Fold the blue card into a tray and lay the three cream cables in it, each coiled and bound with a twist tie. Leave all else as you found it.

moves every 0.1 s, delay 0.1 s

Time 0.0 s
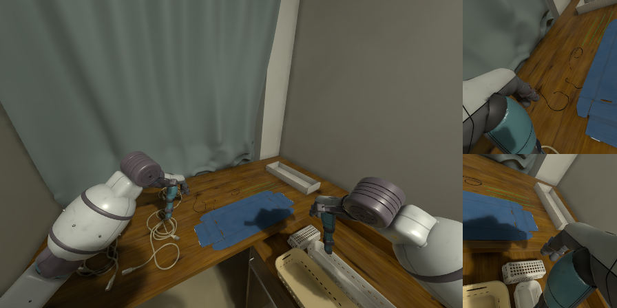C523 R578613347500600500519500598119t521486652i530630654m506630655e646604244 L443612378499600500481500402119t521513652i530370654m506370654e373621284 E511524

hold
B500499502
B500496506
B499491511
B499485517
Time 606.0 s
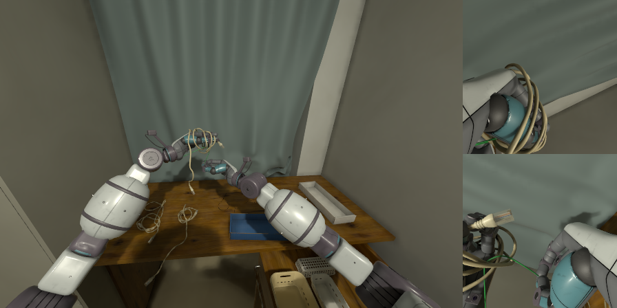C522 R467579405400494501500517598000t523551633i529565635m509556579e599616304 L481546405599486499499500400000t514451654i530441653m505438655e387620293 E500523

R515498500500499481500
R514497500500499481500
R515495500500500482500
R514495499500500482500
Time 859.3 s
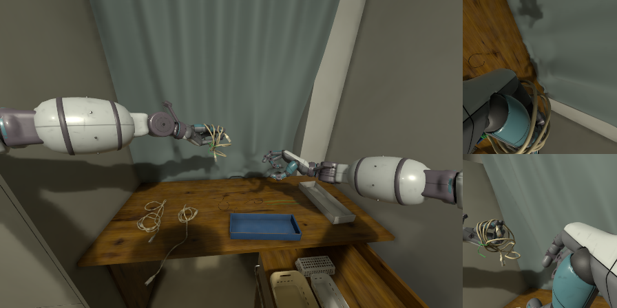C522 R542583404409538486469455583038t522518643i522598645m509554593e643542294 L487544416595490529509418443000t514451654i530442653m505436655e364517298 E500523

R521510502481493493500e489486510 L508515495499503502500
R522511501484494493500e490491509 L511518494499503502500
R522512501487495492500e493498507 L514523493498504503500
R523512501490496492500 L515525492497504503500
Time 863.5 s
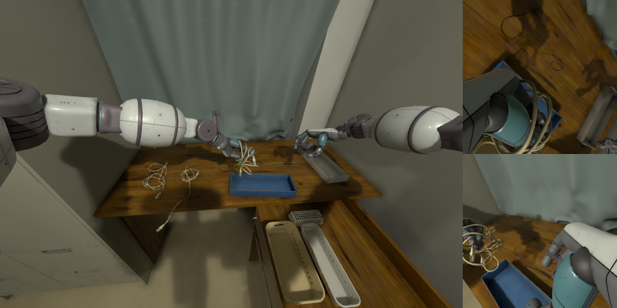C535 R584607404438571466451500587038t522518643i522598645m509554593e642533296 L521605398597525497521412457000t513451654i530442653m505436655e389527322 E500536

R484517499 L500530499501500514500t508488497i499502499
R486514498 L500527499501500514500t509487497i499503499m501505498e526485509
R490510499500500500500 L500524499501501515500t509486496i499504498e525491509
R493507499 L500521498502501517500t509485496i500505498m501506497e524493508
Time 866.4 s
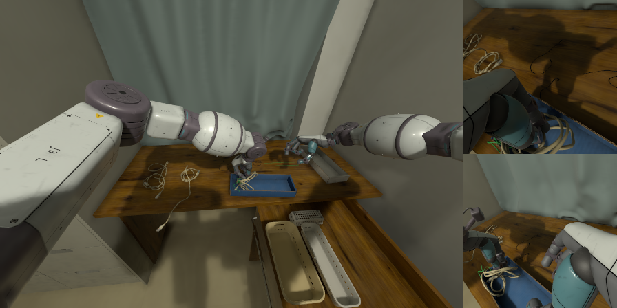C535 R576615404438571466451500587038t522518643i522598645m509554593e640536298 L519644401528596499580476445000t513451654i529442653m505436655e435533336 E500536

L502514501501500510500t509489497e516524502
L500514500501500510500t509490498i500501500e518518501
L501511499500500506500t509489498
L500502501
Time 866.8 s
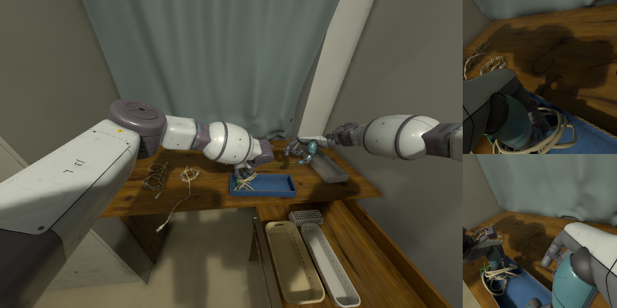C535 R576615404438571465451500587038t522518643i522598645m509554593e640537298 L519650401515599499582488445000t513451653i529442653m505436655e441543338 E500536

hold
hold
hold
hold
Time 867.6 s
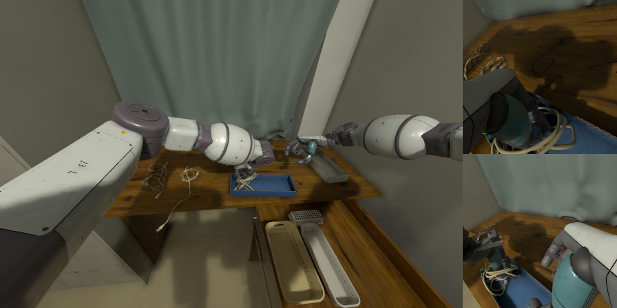C535 R576615404438571466451500587038t522518643i522598645m509554593e640537299 L519652402514599499582488445000t513450654i530442653m505436655e443544338 E500536

L501510502t509491498m501505498e501513500
L501507501t508496499i500497501m501500499e500511500
Lt508505500i500487502m500492500
L500500500t508511500i500487500m500489500
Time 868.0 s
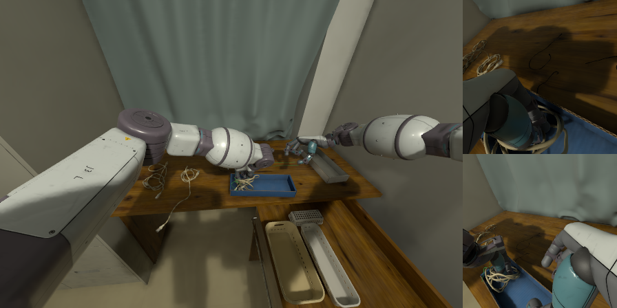C535 R576615404438571466451500587038t522518643i522598645m509554593e640537298 L519655402514599499582488445000t513450653i530442653m506435655e443549337 E500536

Lt509513500i500479502m500488500
Lt507512500i500484500m501489500
Lt504508500i500492501m501491500
Lm500493500
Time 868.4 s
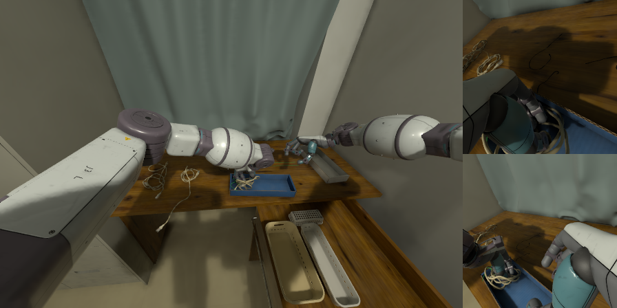C535 R576615404438571466451500587038t522518643i522598645m509554593e640537299 L519655402514599499582488445020t522463653i530422654m506423654e443549338 E500536

Lt501503500i500501500
Lt499496499m500499500
Lt499490498i500504498m500502500
Lt499486497i500506498m500504500
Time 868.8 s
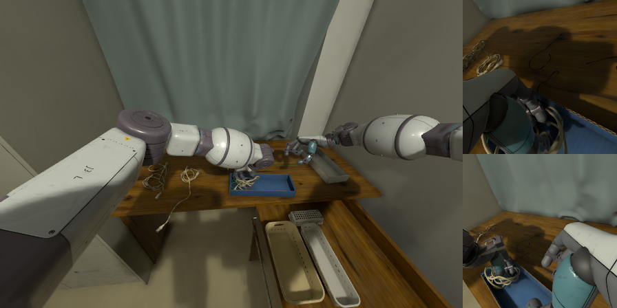C535 R576615404438571466451500587038t522518643i522598645m509554593e640537299 L519655402514599500582488445022t523463652i530422654m506420653e443549338 E500536

Lt500489498
hold
Lt500500501i500499501m500501500
Lt499505501i500497501m500500501
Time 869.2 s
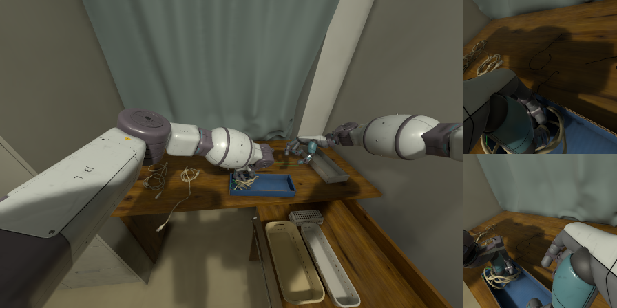C535 R576615404438571466451500587038t522518643i522598645m509554593e640536299 L519655402514599500582488445007t523452651i530427653m506423654e443549338 E500536

L500499500t499505501i500497501
L500493500m500501500
L499487499500500499500t500500501
L499484499500500498500t500500501
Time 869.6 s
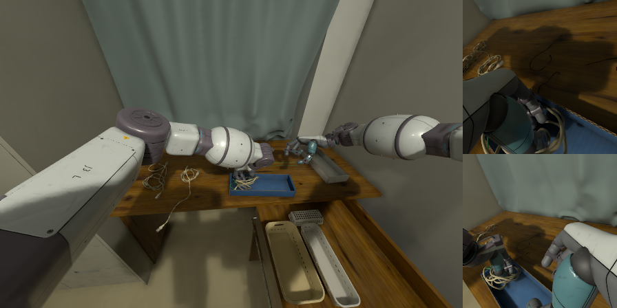C535 R576615404438571466451500587038t522518643i522598645m509554593e640537298 L519653402514599500582488445013t521458652i530424654m506423654e443548338 E500536

L499484499500500497500t500505501i500497501m500499500
L498483499500500497500t500506501m500498501
L498482499500500497500
L497481500500501497500t500502500m500499500e489486499
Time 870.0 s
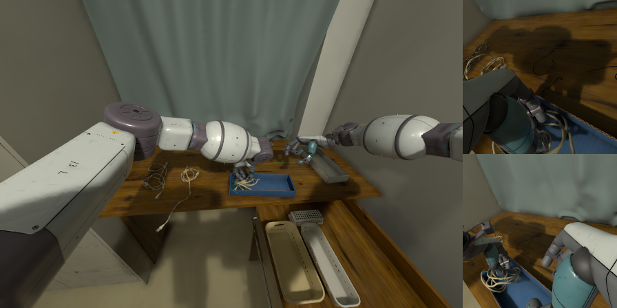C535 R576615404438571466451500587038t522518643i522598645m509554593e640537299 L519647402518598500582485445018t521461653i530422654m506422654e438545337 E500536

L496479500500502497500
L494477499500502497500t500499500
L493476498500502496500
L491474500501503496500
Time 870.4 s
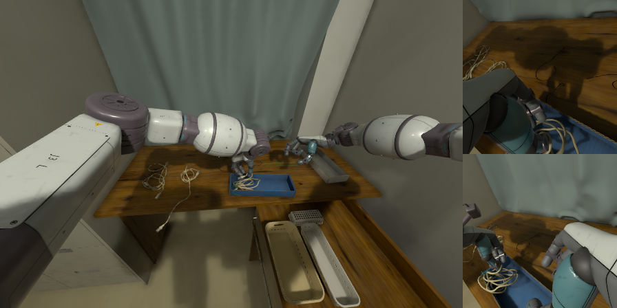C535 R576615404438571466451500587038t522518643i522598645m509554593e640537299 L517639401522598500580482443021t521463653i530422655m506422654e432539337 E500536

L490472500501504496500e476483495
L490470500501505495500e474482494
L489469500501505495500e472483492
L488469499501505495500e471485491
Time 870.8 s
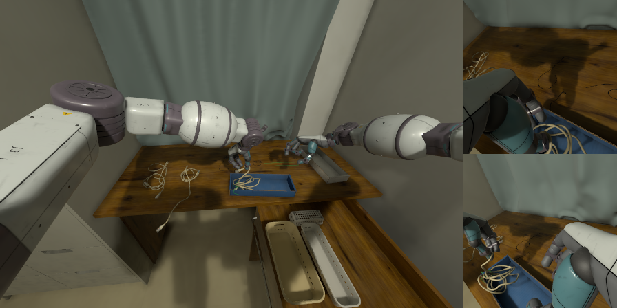C535 R576615404438571466451500587038t522518643i522598645m509554593e640536298 L514627401528596500576478438020t521462653i530422655m506422654e422532334 E500536

L488471499500504495500e474487491
L492483500500503497500e484494495
L498493501e494497498
Le499500500
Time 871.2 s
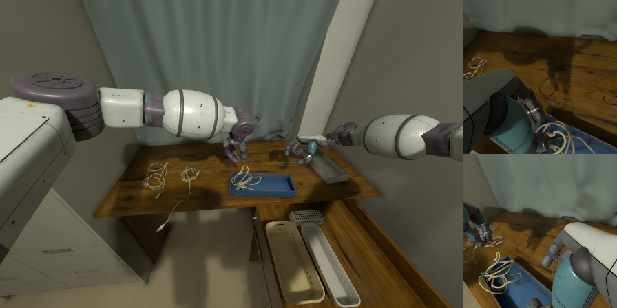C535 R576615404438571466451500587038t522518643i522598645m509554593e641536299 L510615401534594500570474434020t521462653i530422655m506421654e413527332 E500536

hold
hold
L499500500
hold
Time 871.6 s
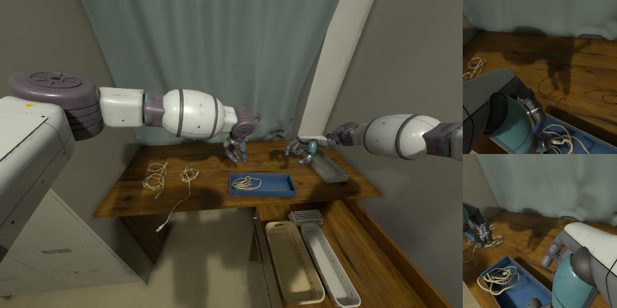C535 R576615404438571466451500587038t522518643i522598645m509554593e640536298 L510615401534594499570474434020t521462653i530422655m506421654e412527331 E500536

hold
hold
hold
hold
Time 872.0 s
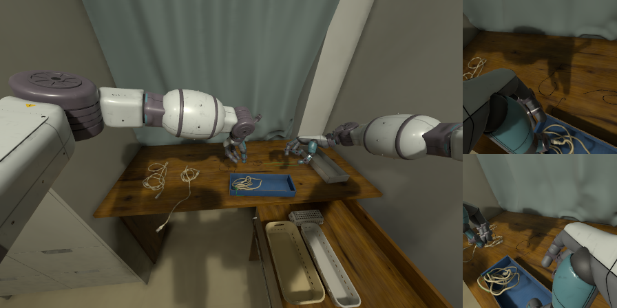C535 R576615404438571466451500587038t522518643i522598645m509554593e640536298 L510615401534594499570474434020t521462653i530422655m506421654e412527331 E500536

L501505497499505501500t500502500i500498500m500498500
L502510494498511502500t500506500i500495500m500494500
L502513493498513503500t500509500i500491500m500491500
L502512493499513504500t500511500i500489500m500489500
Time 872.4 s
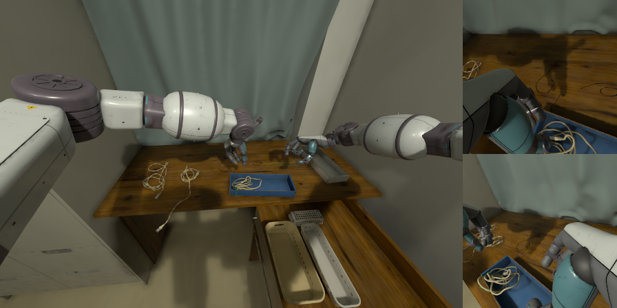C535 R576615404438571466451500587038t522518643i522598645m509554593e640536298 L510618399531595494564474427027t521465653i530419655m506418654e412528331 E500536

L502512493499514504500t500512500i500489500m500489500e501501500
L503512493498514504500t500512500i500489500m500489500e501501500
L503511493498513503500t500512500i500489500m500489500e501502501
L502513493498513503500i500491500m500492500e501504501
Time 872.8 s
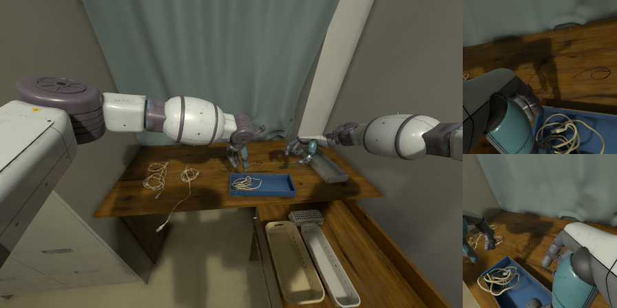C535 R576615404438571466451500587038t522518643i522598645m509554593e640536298 L511623396524596487550476417054t521479654i530405655m506404654e412529332 E500536

L502512494499513503500i500495500
L503510494499514503500
L503514491498514504500
L504514492498513504500
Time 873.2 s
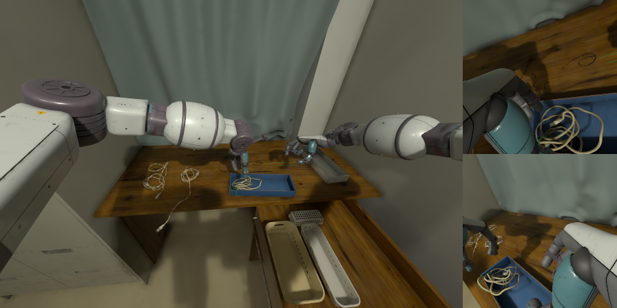C535 R576615404438571466451500587038t522518643i522598645m509554593e640536298 L512628393517597481536476410067t521485653i530398655m506398654e413531332 E500536

L504512493498512503500
L503513494498511503500e503503501
L501514495499510503500e504503502
L502514496499508502500e502504501
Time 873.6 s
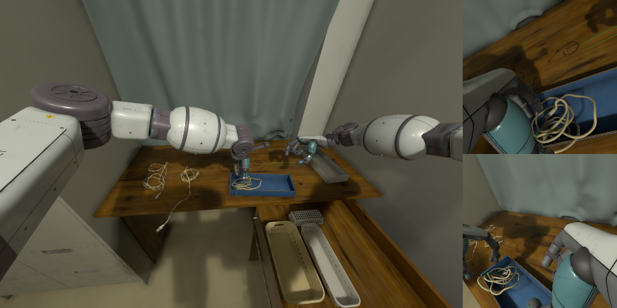C535 R576615404438571466451500587038t522518643i522598645m509554593e640536298 L512634390508597476520475405067t521486653i530398655m506398654e414533333 E500536

L501516496499506501500e503508502
L501516498500504501500
L501518499
L501519500
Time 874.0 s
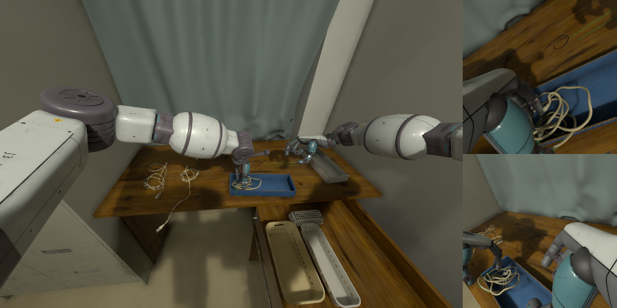C535 R576615404438571466451500587038t522518643i522598645m509554593e640536298 L513641388503597475511474404067t521486653i530398655m506398654e416535333 E500536

L501518500
L501517499
L501511500
L500505500
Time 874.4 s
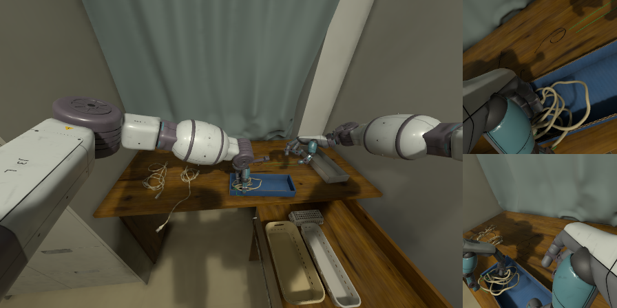C535 R576615404438571466451500587038t522518643i522598645m509554593e640536298 L513648388503597474511474404067t521486653i530398655m506398654e417540334 E500536

Lt501501500e501497500
Lt501497500i500502500m500502500
Lt500494500i500505500m500505500
Lt500495500
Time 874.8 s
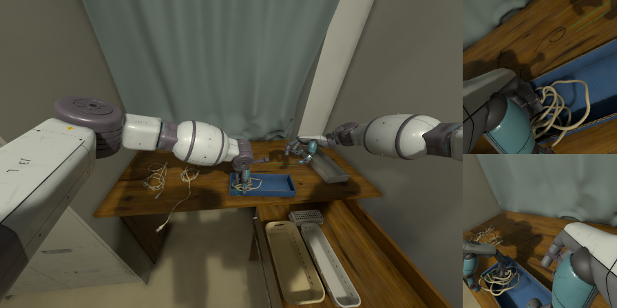C535 R576615404438571466451500587038t522518643i522598645m509554593e640536298 L513648388503597475511475404066t522485653i530399655m506399654e418540334 E500536

Lt500496500i500505500m500505500
Lt500496500i500505500m500505500
Li500505500m500505500
Lt500496500i500505500m500505500
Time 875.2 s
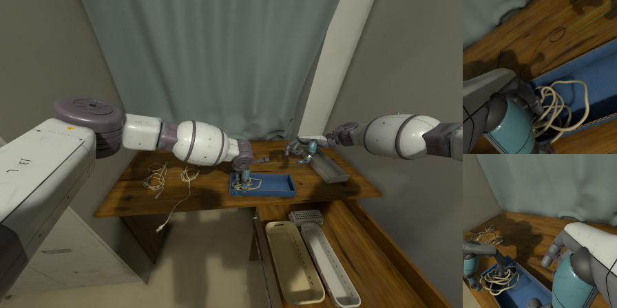C535 R576615404438571466451500587038t522518643i522598645m509554593e640536298 L513649388503597475511475404054t522480654i530405655m506406654e418540334 E500536

Lt500496500i500506500m500505500
Lt500495500i500506500m500505500
Lt500495500i500506500m500505500
Lt500495500i500506500m500505500
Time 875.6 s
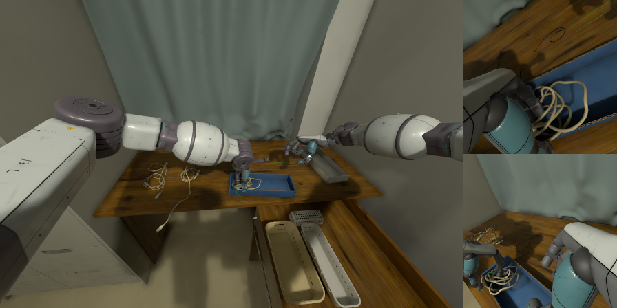C535 R576615404438571466451500587038t522518643i522598645m509554593e640536298 L513648388503597475511475404044t522476654i530412655m506412654e418540334 E500536

Lt500495500i500506500m500505500
Lt500494500i500506500m500505500
Lt500494500i500506500m500505500
Lt500494500i500506500m500505500
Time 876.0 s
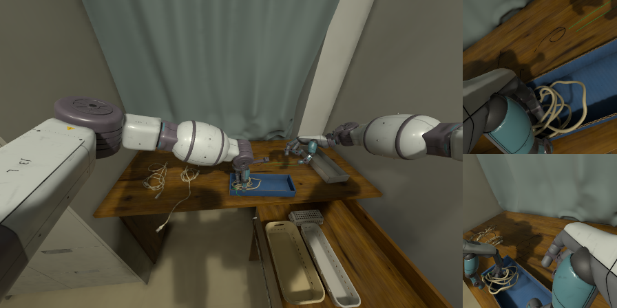C535 R576615404438571466451500587038t522518643i522598645m509554593e640536298 L513648388503597475511475404032t522471654i530420655m506417654e418540334 E500536

Lt500493500i500506500m500505500
Lt500493499i500506500m500505500
Lt500493499i500506499m500505500
Lt500493500i500507500m500505500
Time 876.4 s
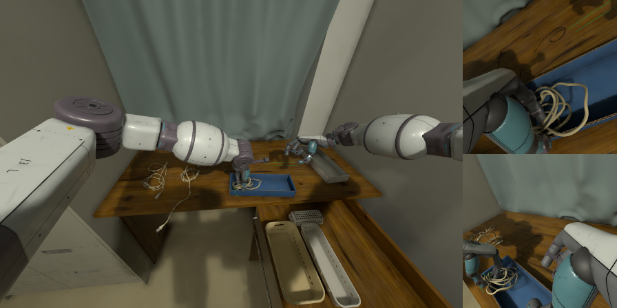C535 R576615404438571466451500587038t522518643i522598645m509554593e640536298 L513648388503597475511475404019t521465654i530426655m506423655e418540334 E500536

Li500506500m500505500
Lt500494500i500506500m500505500
Lt500491499i500508499m500506500
Lt500496499i500509499m500506500
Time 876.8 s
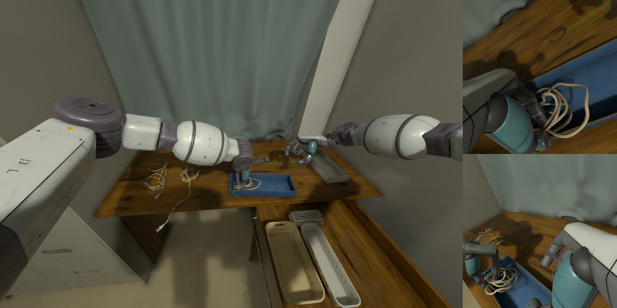C535 R576615404438571466451500587038t522518643i522598645m509554593e640536298 L513648388503597475511475404012t521462655i530431656m506428655e418540334 E500536

Li500504499m500507499
Lm500507499
Li500501499m500507499
Lt501491498i500505498m500502498
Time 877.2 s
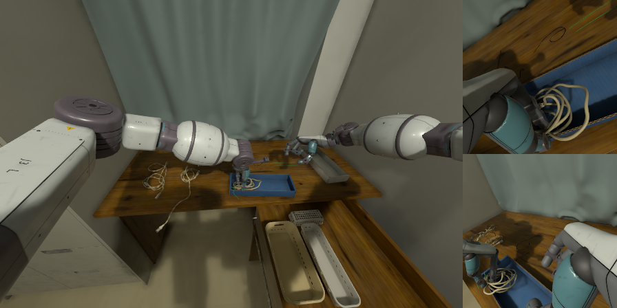C535 R576615404438571466451500587038t522518643i522598645m509554593e640536298 L513648388503597475511475404009t521464655i530436655m506433656e418540334 E500536

Lt501485497i500508498m500503498
Lt502481495i499510496m500504497
Lt502480495i499510497
Lm501505497
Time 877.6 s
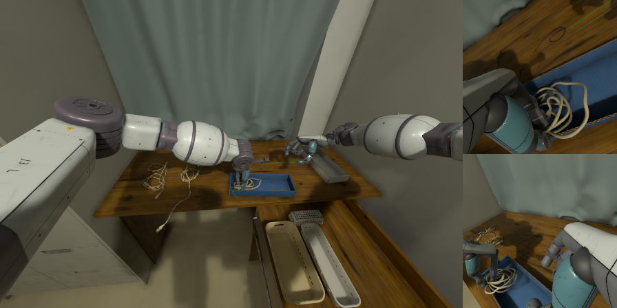C535 R576615404438571466451500587038t522518643i522598645m509554593e640536298 L513648388503597475511475404006t521462654i530436655m505434655e418540334 E500536

hold
hold
Lm500505498
hold
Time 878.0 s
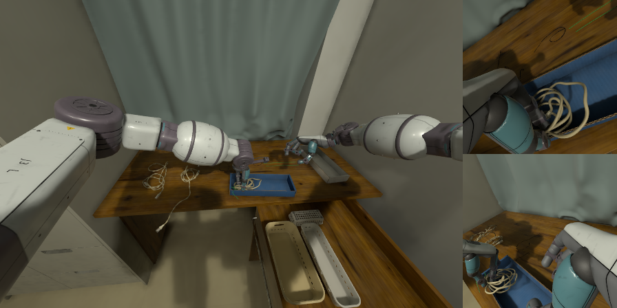C535 R576615404438571466451500587038t522518643i522598645m509554593e640536298 L513648388503597475511475404005t521462654i530438655m506434655e418540334 E500536

hold
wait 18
L500499500
L500493502
L501486503
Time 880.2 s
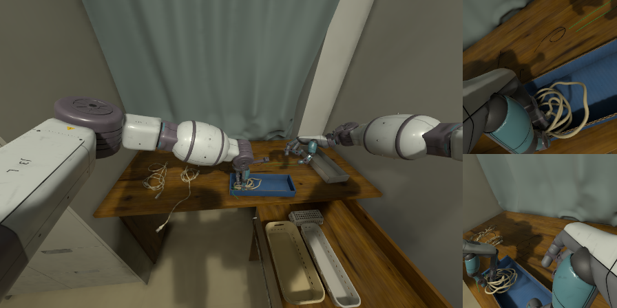C535 R576615404438571466451500587038t522518643i522598645m509554593e640536298 L513648388503597475511475404005t521462654i530438655m506435655e418540334 E500536

L501482504
L501483503
L500484503e500489499
L501483503t502482495
